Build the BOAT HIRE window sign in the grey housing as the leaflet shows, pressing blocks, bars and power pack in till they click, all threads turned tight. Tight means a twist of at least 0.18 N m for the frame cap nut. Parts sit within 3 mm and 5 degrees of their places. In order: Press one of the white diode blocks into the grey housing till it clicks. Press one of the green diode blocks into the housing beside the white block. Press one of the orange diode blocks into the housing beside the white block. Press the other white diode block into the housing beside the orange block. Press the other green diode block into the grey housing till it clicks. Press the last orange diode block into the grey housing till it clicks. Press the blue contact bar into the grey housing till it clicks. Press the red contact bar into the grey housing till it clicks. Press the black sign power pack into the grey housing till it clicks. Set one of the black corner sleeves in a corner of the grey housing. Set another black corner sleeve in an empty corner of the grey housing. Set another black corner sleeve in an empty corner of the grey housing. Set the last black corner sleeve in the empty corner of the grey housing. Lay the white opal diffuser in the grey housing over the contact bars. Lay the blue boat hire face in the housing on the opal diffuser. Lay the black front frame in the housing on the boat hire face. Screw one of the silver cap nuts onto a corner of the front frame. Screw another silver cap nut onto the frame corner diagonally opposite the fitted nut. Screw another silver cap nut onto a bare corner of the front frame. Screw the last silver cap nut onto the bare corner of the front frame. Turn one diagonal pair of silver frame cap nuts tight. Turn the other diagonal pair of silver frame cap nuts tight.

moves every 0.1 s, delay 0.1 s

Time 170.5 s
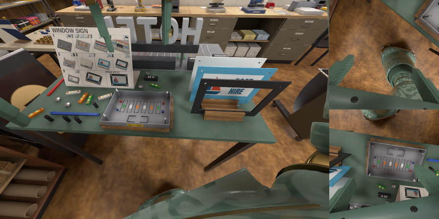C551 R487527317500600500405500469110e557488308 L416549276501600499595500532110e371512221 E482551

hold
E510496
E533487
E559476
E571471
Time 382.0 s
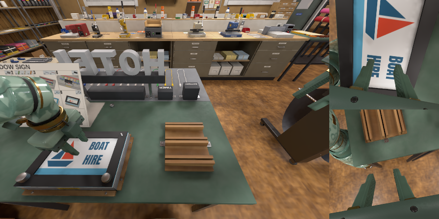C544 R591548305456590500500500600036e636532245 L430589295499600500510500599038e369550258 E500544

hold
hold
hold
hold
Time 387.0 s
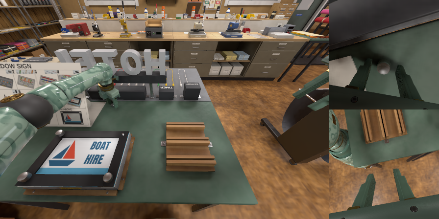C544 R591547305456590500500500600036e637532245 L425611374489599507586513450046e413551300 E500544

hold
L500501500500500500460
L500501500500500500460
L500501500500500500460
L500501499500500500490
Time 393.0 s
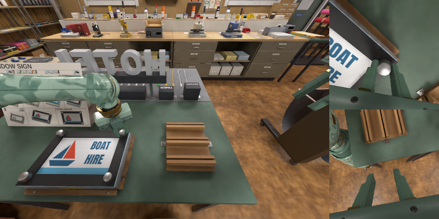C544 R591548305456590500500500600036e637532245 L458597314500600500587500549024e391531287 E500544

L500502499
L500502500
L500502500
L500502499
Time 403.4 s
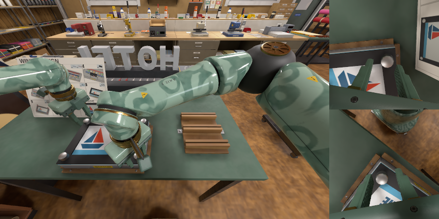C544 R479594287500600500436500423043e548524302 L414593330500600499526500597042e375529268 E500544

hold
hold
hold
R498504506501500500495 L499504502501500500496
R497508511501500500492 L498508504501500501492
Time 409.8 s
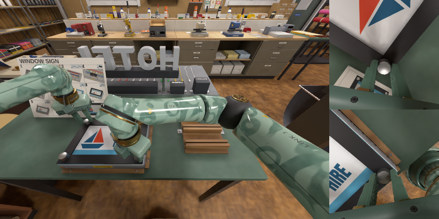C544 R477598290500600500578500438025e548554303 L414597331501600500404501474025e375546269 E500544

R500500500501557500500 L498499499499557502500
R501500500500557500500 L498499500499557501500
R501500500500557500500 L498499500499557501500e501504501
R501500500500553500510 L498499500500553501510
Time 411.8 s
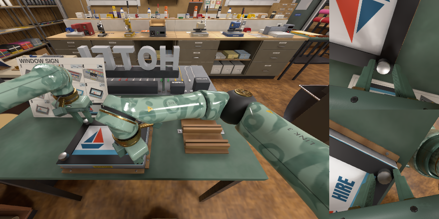C544 R477599291500600500573500432035e548550304 L413597331500600499402500482034e375546269 E500544

R500499500500442500500 L500499500501442500500
R500499500500441500500 L500500500501442500500e499490499
R500499500500442500500 L501499500501442500500
R501499499500442500500 L501499499501442499500
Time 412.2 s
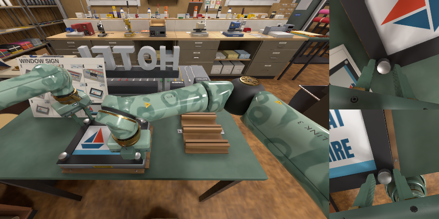C544 R477599291500600500599500514035e548542304 L413598331500600500451500413034e375543269 E500544

R501500499500442500500 L501500499501442499500
R500499500500442500500e498488499 L500500500500442500500
R500499500500441500500 L500499500500441500500
R500500500500441500500 L501499500501441500500
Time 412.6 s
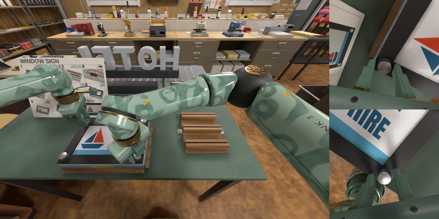C544 R477599291501600500553500585035e548535304 L413598331500600500536500407034e375541269 E500544

R500499499500442500500 L501499499501442500500
R500499499500442500500 L500499499501442499500
R500499499500442500500 L500500499501442499500e501490501
R500499500500442500500 L501499500500442500500
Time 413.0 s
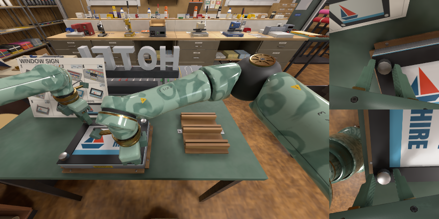C544 R477599291500600500468500595035e547529303 L413598331500600501595500469034e375538269 E500544

R500499500500441500500 L501499500500442500500
R500500500500441500500e499495499 L500500499501441499500
R500500499500442499500 L500499499501441499500
R500499499500446499483 L500499499500445500484
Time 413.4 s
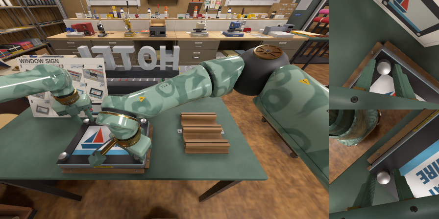C544 R477599291500600500407500536035e546525302 L413597331500600501585500553034e375534269 E500544

R500499500500463500500 L501499500500463500500
R499499501500482501500 L500500500500482500500
R499499501501494500500
R499499501501498500491
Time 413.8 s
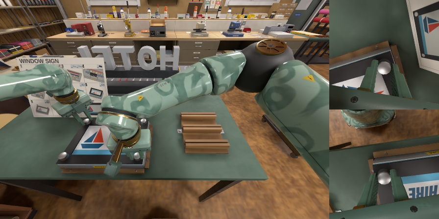C544 R477598290500600500401500490024e545523302 L413597331499600500551500586024e375533270 E500544

hold
R499499501500501501500 L500500500500500500490
hold
hold
R499499501500524501500 L500500500500524500500
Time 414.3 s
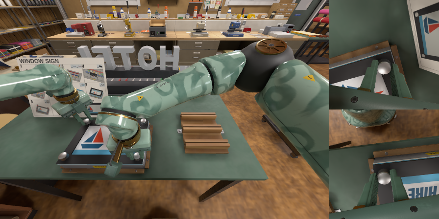C544 R477598291500600500401500489024e545522302 L413597331499600500551500586024e375533270 E500544

R499499501500548501500 L500500500500549500500
R499499501500557501500 L500500500500558500500
R500499501501557501500 L500500500500558500500e499504499
R500499501501558501500 L500499500499558500500
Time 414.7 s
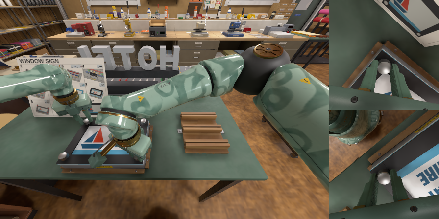C544 R477598290501600500414500552024e546524302 L413597331500600501594500534024e375535269 E500544

R500499501500558501500e504513503 L500499500499559501500
R500499500500557501500 L500499500500559501500
R500500500500556501500 L500499500500558500500
R500500500500556500500 L500499500500558500500
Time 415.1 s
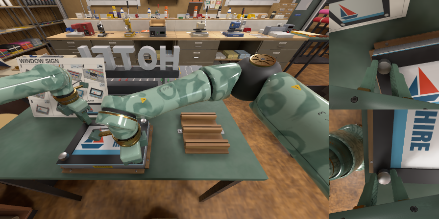C544 R477599291500600500484500599024e547529303 L413597331500600500586500449024e375537269 E500544

R500500500500556500500 L500499500500559501500
R500500500500556500500 L500499500499559501500
R500500500500557500500e501516501 L500499500499559501500
R500500500500557500500 L500499500499558500500
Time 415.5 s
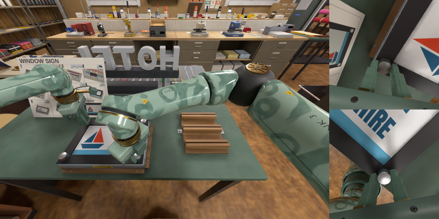C544 R477599291501600500563500578024e547534304 L413598331500600500515500401024e375541269 E500544

R500500500500556500500 L500499499499558500500
R500500500500556500500 L500499499499559501500
R500500500500556501500 L499499499499559501500
R500500500501557501500e501519500 L499499499499558501500
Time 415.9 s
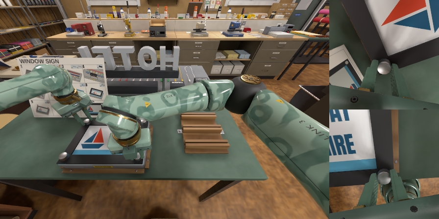C544 R477599291500600499600500504024e548540304 L413598331500600500433500426024e375544269 E500544

R500500500500557500500 L499499499499558501500
R500500500500556500500 L499499499499559501500e501503501
R500500500500556500500 L499499499499559501500
R500500500500556500500 L499499499499558501500
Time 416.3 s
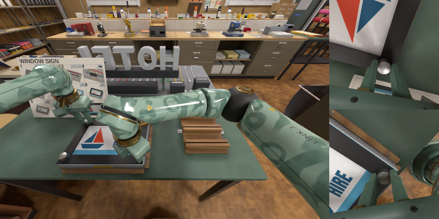C544 R477599291500600500569500428024e548548304 L414598331501600500400501504024e375547269 E500544

R500500500500556501500 L498499499499558501500
R500500500500556501500 L498499499499558501500
R500500500500553500510 L498499499499555501510
R500500500500537500500 L498499499500538501500
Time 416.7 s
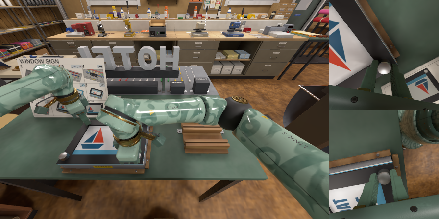C544 R477599291500600500492500400024e548555303 L414598331500600500439500579025e375550269 E500544

R499500499500518500500 L499499499500518501500
R500500499 L500500500500506501500
hold
hold
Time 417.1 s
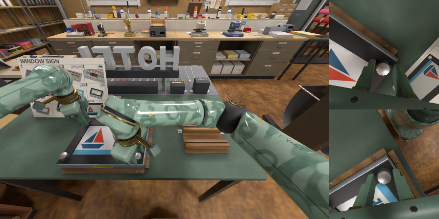C544 R477599291500600500467500406034e547558302 L413598332499600500462499592034e375551269 E500544

hold
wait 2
R500499499500476500500e501496501 L501499499500476500500
R500499499500451500500 L501499499500451499500
R500500499500442500500 L500499499501442499500
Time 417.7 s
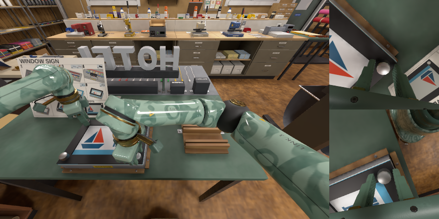C544 R477599291500600500492500400034e547557302 L413598331499600500440500580034e376551269 E500544

R500499500500442500500 L500500499501442500500
R500499500500442500500 L500500499501442500500
R501499500500442500500 L500499500501441500500
R501499500500442500500 L500499500501441500500
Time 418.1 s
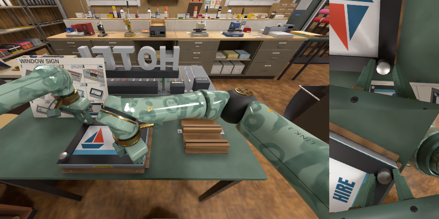C544 R477599291500600500571500430034e548549304 L413598331500600500400500505034e375548269 E500544

R500499499500442500500e500486501 L501499499501442500500e499490500
R500499499500442500500 L501499499501442500500
R500499499500442500500 L500499499501442499500
R500499500500442500500 L500500499501442499500
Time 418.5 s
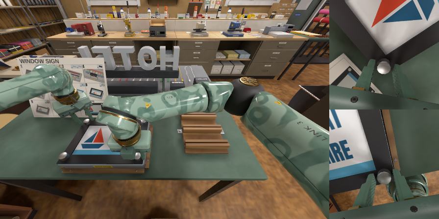C544 R477599291500600500599500510034e548542304 L413598331500600500433500426034e375544269 E500544

R500500500500441500500 L500500500500442500500
R500500500500441500500 L501499500500442500500
R500499500500442500500 L501499500501441500500
R500499499500442500500e499490499 L500500499501442500500e499491499
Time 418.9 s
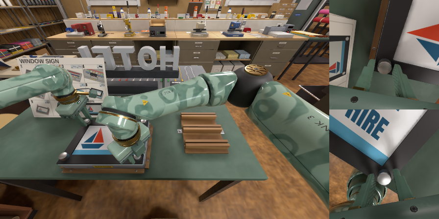C544 R477599291501600500555500583034e547535304 L413598331500600500514500401034e375542269 E500544

R500499499500442500500 L500500499501442499500
R500499500500442500500 L501499500501442499500
R500499499500441500500 L501499500500442500500
R500500499500441500500 L501499499500442500500
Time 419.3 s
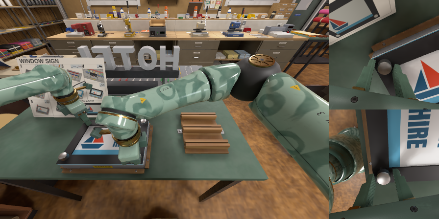C544 R477599291501600500471500596034e547529303 L413598331500600501585500447034e374539269 E500544

R500500500500442500500 L500499499501441500500
R500499500500442500500 L500499499501441500500e500491499
R500499499500442500500 L500500500501442499500
R501499499500442500500 L501500500501442499500
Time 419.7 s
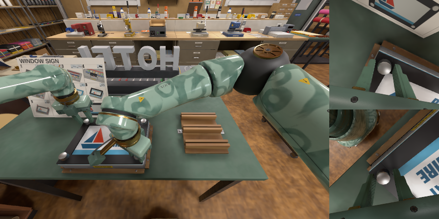C544 R477599291500600501408500539034e546525302 L413598331499600501595500533034e375536269 E500544

R500499500500445500484 L500500499500445500484
R500499500500463500500 L500499499500463500500
R500500500500482500500 L500499500500482500500
hold
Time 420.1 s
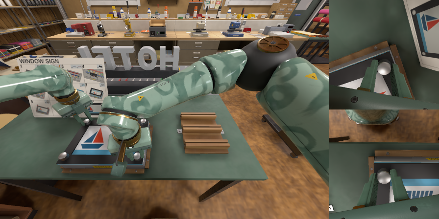C544 R477599291500600500403500474025e545521301 L413598331499600500554500584024e375533270 E500544

R500500500501499500500
hold
R500500500500500500490 L500499499500500500490
hold
hold
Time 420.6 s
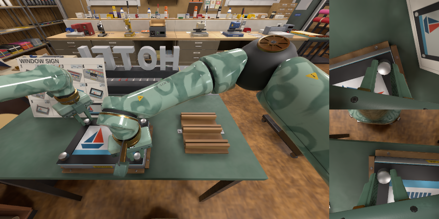C544 R477599291500600501404500471024e545521301 L413598331499600500552500585024e375533270 E500544

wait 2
R500500500500524500500e501507502 L500499500500524500500
R500500500500549500500 L500499500500549500500
R500500500500558500500 L500499500500558500500e499504499
R500500500500558500500 L500499500500557500500
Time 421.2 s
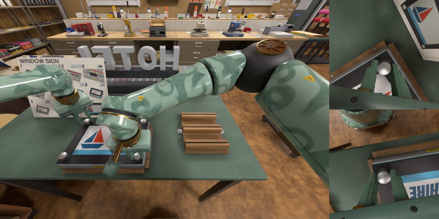C544 R477599291500600501400500506024e546523302 L413598331500600500579500562024e375534269 E500544

R499500500500558501500 L500499500499557500500
R499500500500559501500 L500499500499558500500
R499500500500559501500 L500499500500558500500
R499500500500558501500e503515503 L500499500500558501500
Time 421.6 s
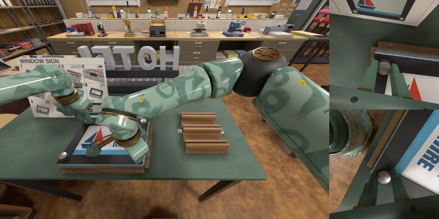C544 R477599291501600500440500580024e546526303 L413598331500600500598500480024e375537269 E500544

R499500500500558501500 L500499500500558501500
R499500500500559501500 L500499500500558501500
R499500500501559501500 L500499500500558500500
R499500501501559501500 L500499499499558500500
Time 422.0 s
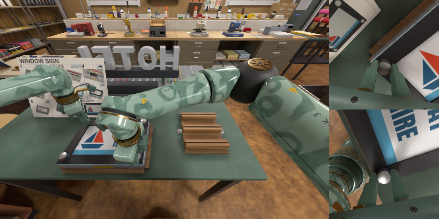C544 R477599290501600500523500597025e547532304 L413598331500600500548500412024e374540269 E500544

R499500501500559501500 L500499499499558501500
R499500501500558501500 L500499499499558501500e500503500
R499500501500558500500 L499499499499558500500
R500500501500559501500e501519500 L499499499499558500500
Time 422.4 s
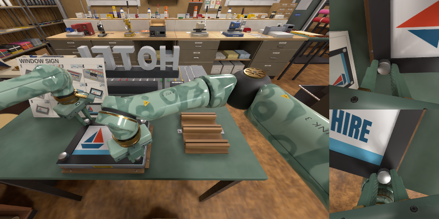C544 R477599290500600500589500546025e548537304 L413598331500600500463500407024e375543269 E500544

R500501501501559501500 L499499499499558501500
R500501501501559500500 L499498499499558501500
R500501501500559500500 L499498499499558501500
R500501501500559501500 L499498499499558501500
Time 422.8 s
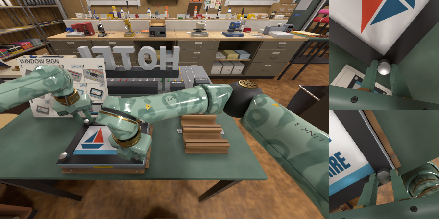C544 R477599290500600500592500461025e548545304 L413598331500600500405500468024e375546269 E500544

R500501501500559501500 L498498499499558501500
R500501501500559500500e499522497 L498498499499558501500
R501501500500558500500 L498498499499558501500
R501501500500555500510 L498498499499554501510
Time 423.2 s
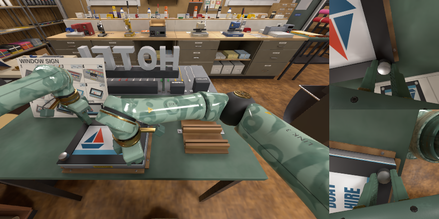C544 R477599291500600500529500404025e548552303 L414598331501600500415501553024e375549269 E500544

R501501500500538500500 L498498500500537501500
R501501500500519500500 L498498500500518501500
L500500499500506501500
hold
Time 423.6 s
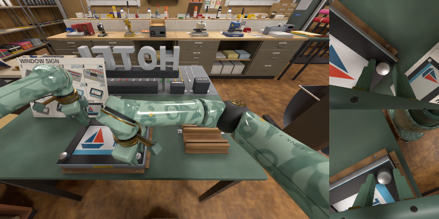C544 R477599291500600500472500404035e547558302 L413598331500600500457500590034e375551269 E500544

R500499499500500500500 L500500499500500500500
hold
hold
hold
R500500499500476500500 L501499500500476500500
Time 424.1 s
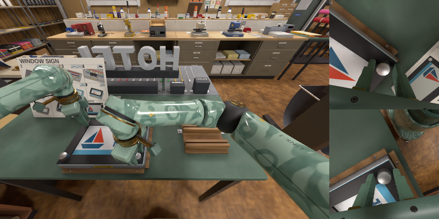C544 R477599291500600500471500404035e547558302 L413598331499600500458500591034e375551269 E500544

R500500499500451500500 L501499500501451500500
R500499500500442500500 L501499499501442500500
R500499500500442500500 L500499499501442499500e498490499
R500499500500442500500 L500500499501442499500
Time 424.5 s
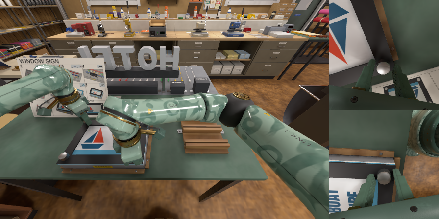C544 R477599291500600500539500408035e548552303 L413598331499600500410500543034e375549269 E500544

R500499500500442500500 L500500499501442500500
R500499500500442500500e501486501 L500499499501442500500
R501499499500442500500 L500499500501442500500
R501499499500442500500 L501499500501442499500
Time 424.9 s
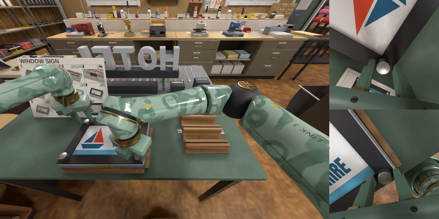C544 R477599291500600500596500471035e548545304 L413598331500600500409500459034e375546269 E500544

R500499500500442500500 L501500499500442499500
R500500500500442500500 L501500499500442500500
R500500499500441500500 L500499500501441500500e500490501
R500499499500442500500 L501499500501441500500
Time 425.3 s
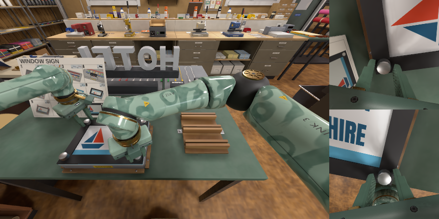C544 R477600291501600500584500555035e548537304 L413598331500600500474500403034e375543269 E500544

R500499499500442500500 L500499499501442500500
R500499500500441500500 L500499499500442500500
R500499500500442500500 L501499500500442499500
R500499499500442500500e500492499 L501500500501442499500
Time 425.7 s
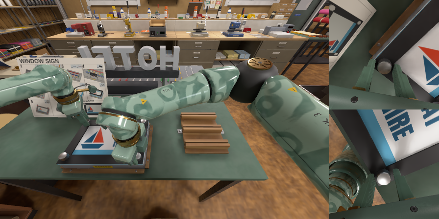C544 R477599291501600500511500599035e547531304 L413598331500600500558500418034e375540269 E500544

R500500499500442500500 L500500499501442500500
R500500500500441500500 L500499499501441500500
R500499500500442500500 L501499500500442500500e502490502
R500499499500442500500 L501499500500442500500
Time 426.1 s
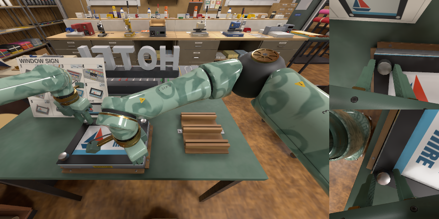C544 R477599291500600501430500572035e546527303 L413598331500600501600500493034e375537269 E500544

R500499500500445500484 L500499499501445500484
R501500500500463499500 L500500499501463500500
R500499500501482500500 L500500499500482499500
R499499500 L500500499500494499500
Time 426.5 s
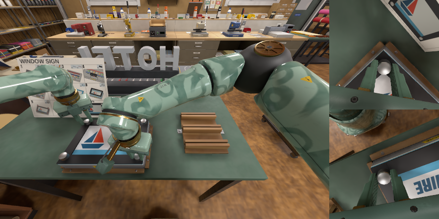C544 R477599291500600500401500514024e545523302 L413598332499600501583500555024e375535270 E500544

R499499500500499500500
L500500500500500500490
R499499500500500500490
hold
hold
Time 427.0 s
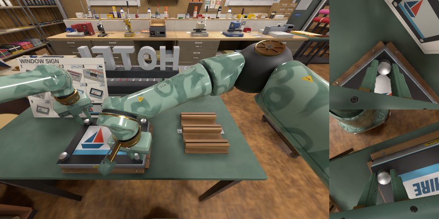C544 R477599291500600500401500510024e545523302 L413598332500600500581500558024e375534269 E500544

R499499500500525500500 L500500499500525500500
R499499500500550501500 L500500499500549500500
R499499500500559501500e503511503 L500500499500557500500
R499499500500559501500 L500500500499558501500
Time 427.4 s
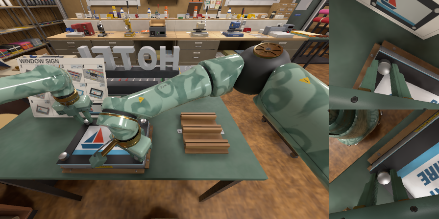C544 R477599291500600500416500554024e546524302 L413598331500600501599500515024e375536269 E500544

R499499500500559501500 L500500500499558501500
R499499500500560501500 L500500500500559500500
R499499500501560501500 L500500500500559500500e500504500
R499500500501560500500e501514502 L500500499500558500500
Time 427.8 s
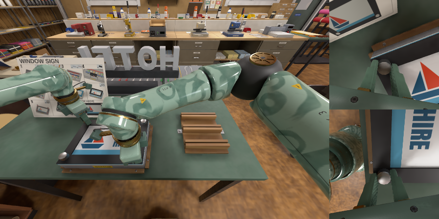C544 R477599291501600500488500599024e546528303 L413598331501600500574500433024e374539269 E500544

R499500500500559501500 L499500499499558501500
R499500500500559501500 L499500499499559501500
R500500500500559501500 L499500500499559501500
R500500500500559500500 L499500500499558500500
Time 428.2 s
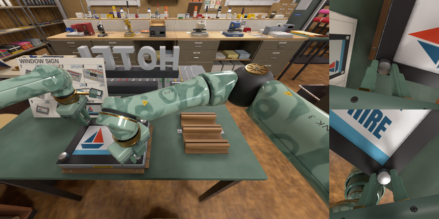C544 R477599291500600500569500572024e547534304 L413598331500600500496500400024e374541269 E500544

R500500500500559500500 L499499499499558500500
R500500500500559500500e502519501 L499499499499558501500
R500500500500558501500 L499499499499558501500
R500500500500558501500 L499499500499559501500
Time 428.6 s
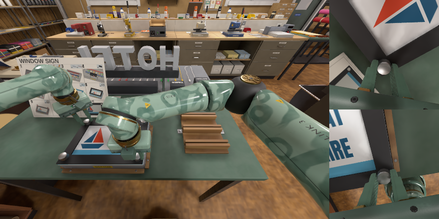C544 R477599290500600500600500493024e548540304 L413598331501600500421501439024e375544269 E500544

R500500500500559500500 L499499500499559501500e501504501
R500500500500559500500 L498499500500558501500
R500500500500558501500 L498499500500559501500
R500500500500495500500 L500500500500495500500
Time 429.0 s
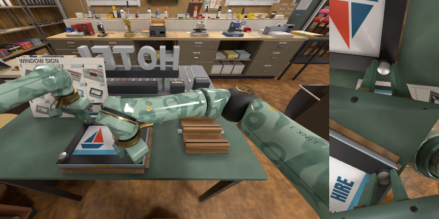C544 R477599291500600500558500418024e548548304 L413598331501600500402501521024e375547269 E500544

hold
hold
hold
hold
